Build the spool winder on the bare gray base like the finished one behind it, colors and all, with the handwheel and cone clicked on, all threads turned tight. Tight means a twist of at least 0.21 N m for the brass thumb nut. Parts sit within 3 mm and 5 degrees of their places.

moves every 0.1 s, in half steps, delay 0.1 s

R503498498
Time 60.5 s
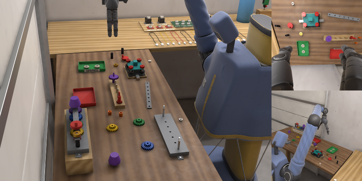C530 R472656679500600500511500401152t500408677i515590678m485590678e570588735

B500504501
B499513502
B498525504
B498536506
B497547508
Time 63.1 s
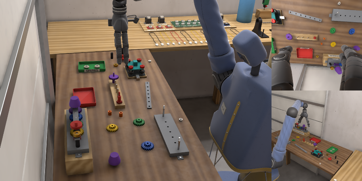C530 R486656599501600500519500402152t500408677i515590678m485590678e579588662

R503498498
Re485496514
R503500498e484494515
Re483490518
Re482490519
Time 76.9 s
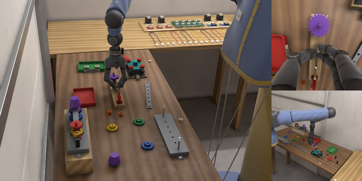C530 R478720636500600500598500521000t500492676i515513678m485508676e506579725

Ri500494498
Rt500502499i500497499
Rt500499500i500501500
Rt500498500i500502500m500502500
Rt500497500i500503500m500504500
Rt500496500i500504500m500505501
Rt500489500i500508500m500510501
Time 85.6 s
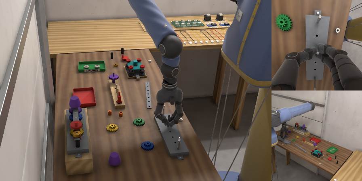C530 R542717552506600505598493519000t500489676i515510678m485506676e494583634

hold
hold
R503504498
R503512498
R502512499
R502508499
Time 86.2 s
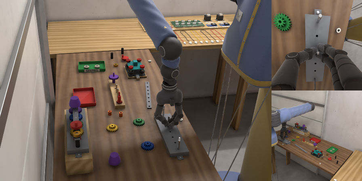C530 R542719552506600505598493519000t500489676i515510678m485506676e494584634

hold
R503500498
hold
hold
Rt500502500i500494498
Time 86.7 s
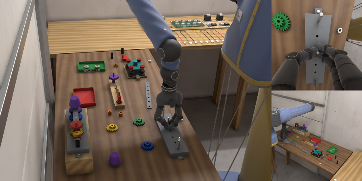C530 R542720552506600505598493519000t500489676i515510678m485506676e494585634

Rt500501500i500498499
Rt500499500i500501500m500501500
Rt500498499i500502500m500503500
Rt500497500i500503500m500504500
Rt500496500i500504500m500505500
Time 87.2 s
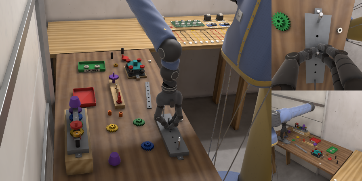C530 R542720552506600505598493519000t500488676i515512679m485506676e494585634

Rt500492500i500508500m500510501
Rt500493500m500510501
Rm500508501
hold
R502496499
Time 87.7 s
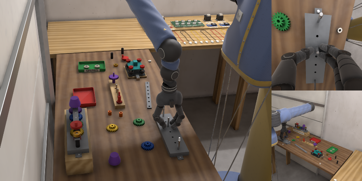C530 R542720552506600505598493519017t500479676i515520678m485518677e494585634

R502482499
R503464498
R503438498
R498422504
R482424524e501440542
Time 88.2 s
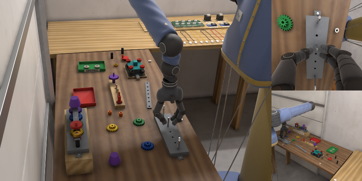C530 R542713552506600505598493519019t500479676i515520679m485519678e494580635

R460438548500500500500
R442464572498498501500
R428490588
R424502595499500503500
R423502594499500503500e502490616
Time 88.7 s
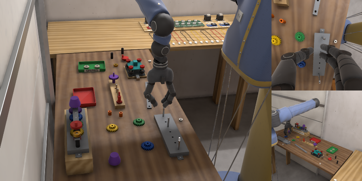C530 R530700567505600504598494520019t500479676i515520679m485519678e493569657

R424502592499500503500e507490613
R424500592499500503500e511496612
R424500592499500503500e515500614
R423502594499500503500e520500607
R424502592499500503500e522500600
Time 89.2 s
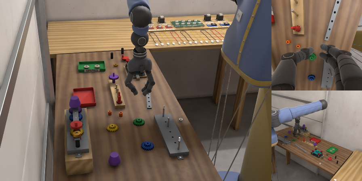C530 R508701593503600502598497520019t500479676i515520679m485519678e495568688

R426502591499498503500e525502596
R430502584e524506585
R438502577499500503500e525504575
R448504563
R459506551501500504500
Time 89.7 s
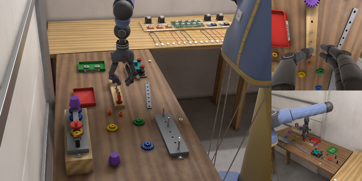C530 R488703617502600500598498521019t500479676i515520679m485519678e502568712

R476514530
R492518510
R500512500
hold
hold
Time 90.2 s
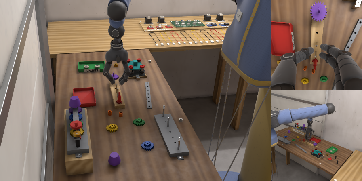C530 R481707625500600501598500521019t500479676i515520679m485519678e504570718

hold
hold
R499518498
R499538498
R502542499
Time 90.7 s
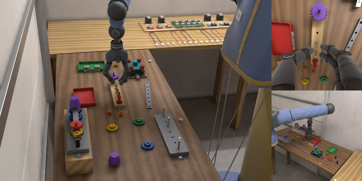C530 R481708625500600501598500521019t500479676i515520679m485519678e503571718

R502536499e494522494
R502530499
R503524498
R503518498
R502512499
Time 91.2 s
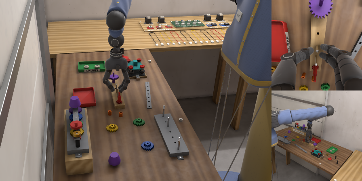C530 R481718625500600501598500521019t500479676i515520679m485519678e502577716

hold
R503500501
hold
hold
Rt500504500i500495499m500497500
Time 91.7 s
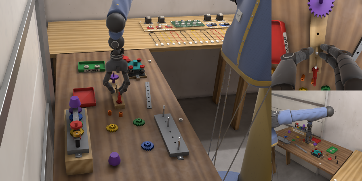C530 R481720625500600501598500521019t500479676i515520679m485519678e501579716

Ri500494499m500496500
Rt500504500
Rt500504500i500495500m500496500
Rt500504500i500496500m500496500
Rt500504500i500496500m500496500
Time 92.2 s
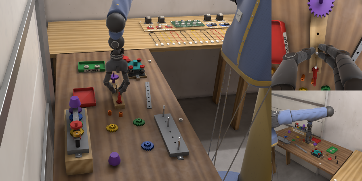C530 R481720625500600501598500521009t500483676i515515678m485516678e501579716

Rt500504500i500495500m500496500
Rt500504500m500496500
Rt500499500i500501500m500496500
Ri500501500m500496500
Rt500503499i500497499m500500499
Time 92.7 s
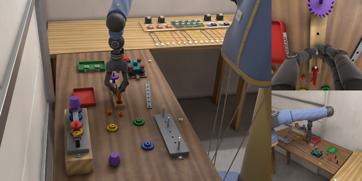C530 R481720625500600501598500521001t500487677i515512678m485509678e501579716

Rt500506498i500494498m500499499
Rt500507498i500494498m500499499
Ri500494498
hold
Ri500493498
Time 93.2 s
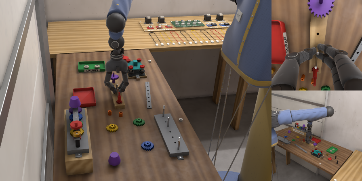C530 R481720625500600501598500521000t500489676i515511678m485508677e501579716

hold
Rm500499500
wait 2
R501484497
R501472497
R503462498
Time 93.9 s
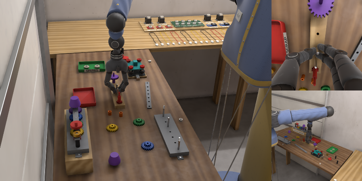C530 R481720625500600501598500521000t500489676i515511679m485507677e501578716

R505456497
R510440489e507466503
R517432479e505460492
R534438454502500499500e495468470
R555456431e485480448
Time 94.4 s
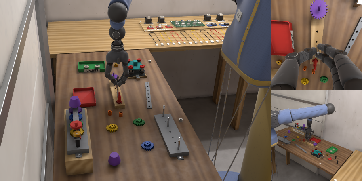C530 R482706623499600500598500521000t500489676i515511679m485507677e503570717

R562474419501500497500e480488437
R564486415501500497500e477498429
R566492414e477502422
R567492416501500497500
R567490416501500497500
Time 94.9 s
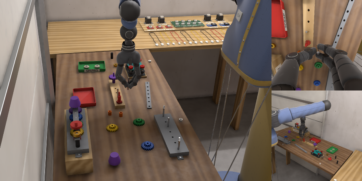C530 R498700602501600501598499521000t500489676i515511679m485507677e498566698

R567490416
R567492416502500499500e487500411
R567494416e489502407
R566492414501500497500e493504409
R565492417
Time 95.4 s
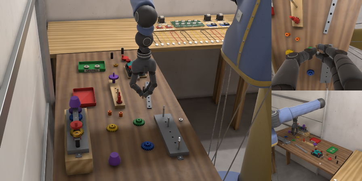C530 R516698580502600503598497520000t500489676i515511679m485507677e494566673

R565492417501500497500
R567490416
R567492416e509506404
R565494417502500499500e511504404
R560502423e511514414
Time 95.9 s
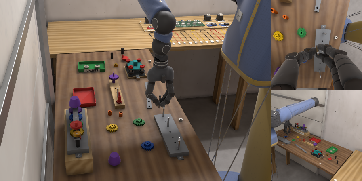C530 R533696557504600504598495520000t500489676i515511679m485507677e494567646

R551514436e509524430
R533530459499500498500e504534455
R517542479e500536474
R507542493
R503538498
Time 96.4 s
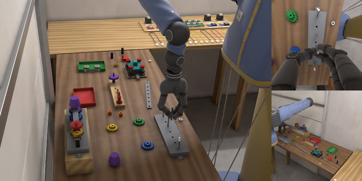C530 R544702543505600505598494520000t500489676i515511679m485507677e497572628

R503536501
R503536501
R502532499t500504499i500492497
R502526499
R502514499
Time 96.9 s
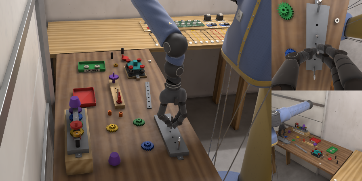C530 R545712543506600504598494520000t500489676i515511679m485507677e496580627

hold
hold
hold
hold
R502502499501500502500
R500506500
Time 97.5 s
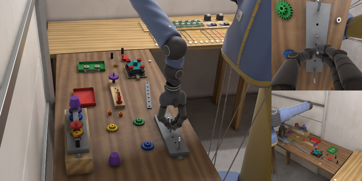C530 R545714543505600504598494520000t500489677i515510679m485507677e496582626

R502504499
hold
hold
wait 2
R502502499
R502504499
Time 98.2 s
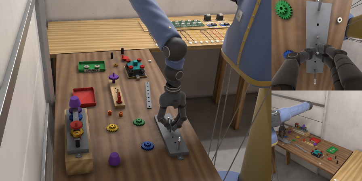C530 R544715543505600504598494520000t500489677i515510679m485507677e496582626

R503506498
R503506498
hold
hold
R502498499
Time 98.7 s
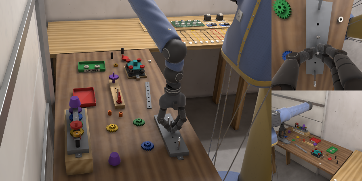C530 R544717543505600504598494520000t500489677i515510679m485507677e496584626

hold
R502500499
R502504499
R503510498
R503512498
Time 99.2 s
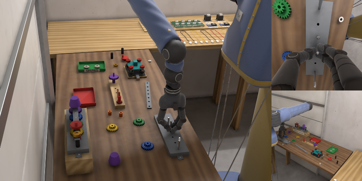C530 R544718543505600504598494520000t500489677i515510679m485507677e496584626

R502510499
hold
hold
hold
Rt500502499i500496498
Rt500499500i500499500
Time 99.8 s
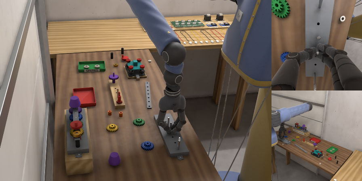C530 R544720543505600504598494520000t500489677i515510679m485507677e496586625

Rt500498500i500502500m500502500
Rt500497500i500503500m500503500
Rt500497500i500504500m500505500
Rt500493500i500508500m500509501
Rt500493500m500510501
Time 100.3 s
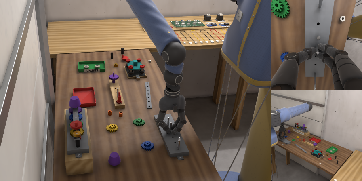C530 R544720543505600504598494520003t500486677i515513679m485509677e496586625

Ri500505499m500508501
hold
hold
R503490498m500501500
R503474498e503478498
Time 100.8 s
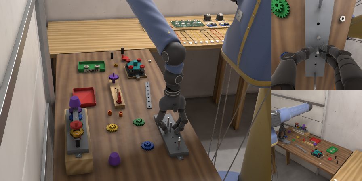C530 R544720543505600504598494520018t500479677i515520678m485519678e496586625

R502452499
R502428499
R492422510
R470428534501500502500
R451450561
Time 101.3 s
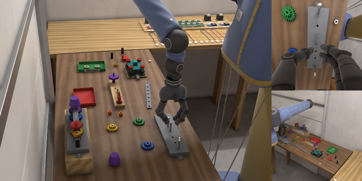C530 R543706544504600504598495520018t500479677i515520678m485519678e496575628

R433478580498500501500e487474604
R424498592
R423500594498500501500
R424500592
R423500591499500503500e502492609
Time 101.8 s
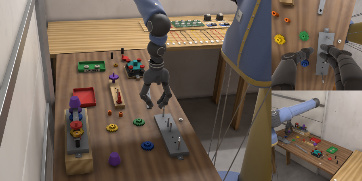C530 R525700565503600503598496521018t500479677i515520678m485519678e493569657

R422500589e507490605
R423500591499500503500e511494608
R423500591
R424500592499500503500
R428502588
